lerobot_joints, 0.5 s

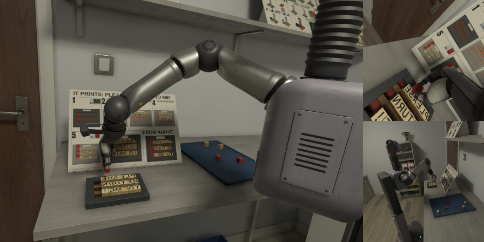R joints 117 3 40 84 97 54 -77, 558 -1 69, -15 7 -99, 86 -49 -17, 7, tips 13 25 104, 13 53 106, 6 38 53, -8 36 47. Torso joints 821. Base. Camera 74 439 379, 46 -86 -23, -86 -49 10
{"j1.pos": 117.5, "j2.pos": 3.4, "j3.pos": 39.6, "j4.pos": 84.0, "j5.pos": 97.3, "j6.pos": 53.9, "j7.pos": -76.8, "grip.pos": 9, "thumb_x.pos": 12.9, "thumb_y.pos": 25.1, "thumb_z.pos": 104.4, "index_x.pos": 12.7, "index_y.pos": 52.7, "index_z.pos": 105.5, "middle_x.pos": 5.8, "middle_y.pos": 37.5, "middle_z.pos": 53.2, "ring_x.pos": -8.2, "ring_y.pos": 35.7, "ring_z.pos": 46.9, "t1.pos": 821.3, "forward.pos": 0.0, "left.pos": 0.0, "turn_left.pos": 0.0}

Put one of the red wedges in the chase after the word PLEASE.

{"j1.pos": 112.2, "j2.pos": -2.1, "j3.pos": 41.2, "j4.pos": 73.1, "j5.pos": 101.6, "j6.pos": 58.6, "j7.pos": -74.1, "grip.pos": 0, "thumb_x.pos": 13.9, "thumb_y.pos": 36.2, "thumb_z.pos": 101.5, "index_x.pos": 14.3, "index_y.pos": 41.5, "index_z.pos": 102.2, "middle_x.pos": 5.8, "middle_y.pos": 37.6, "middle_z.pos": 53.2, "ring_x.pos": -8.2, "ring_y.pos": 35.7, "ring_z.pos": 46.8, "t1.pos": 821.3, "forward.pos": 0.0, "left.pos": 0.1, "turn_left.pos": 0.0}
